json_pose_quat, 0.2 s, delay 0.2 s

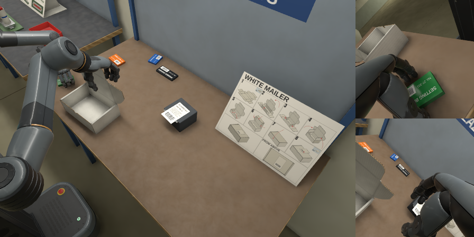R 525 -212 1211, 1 0 -100, 97 25 0, 52, tips 17 13 123, 27 81 125, 6 81 124, -16 81 121. L 518 310 875, 1 0 -100, 30 95 0, 72, tips 17 -2 124, 28 -90 125, 6 -91 124, -17 -91 121. Base. Camera 284 -877 1811, 42 46 -78, 74 -68 0
{"right": {"position": [0.525, -0.212, 1.211], "rotation": [0.003, 0.612, 0.790, 0.001], "gripper": 0.052, "thumb": [0.017, 0.013, 0.123], "index": [0.027, 0.081, 0.125], "middle": [0.006, 0.081, 0.124], "ring": [-0.016, 0.081, 0.121]}, "left": {"position": [0.518, 0.310, 0.875], "rotation": [0.004, 0.152, 0.988, -0.001], "gripper": 0.072, "thumb": [0.017, -0.002, 0.124], "index": [0.028, -0.090, 0.125], "middle": [0.006, -0.091, 0.124], "ring": [-0.017, -0.091, 0.121]}, "base": [0.000, 0.000, 0.000]}

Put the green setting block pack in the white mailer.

{"right": {"position": [0.527, -0.211, 1.211], "rotation": [0.003, 0.612, 0.790, 0.000], "middle": [0.006, 0.081, 0.125], "ring": [-0.016, 0.082, 0.121]}, "left": {"position": [0.517, 0.311, 0.872], "rotation": [0.003, 0.151, 0.988, 0.007], "gripper": 0.049, "thumb": [0.017, -0.015, 0.124], "index": [0.027, -0.077, 0.125], "middle": [0.006, -0.078, 0.125], "ring": [-0.015, -0.079, 0.121]}, "base": [0.000, 0.000, -0.001]}
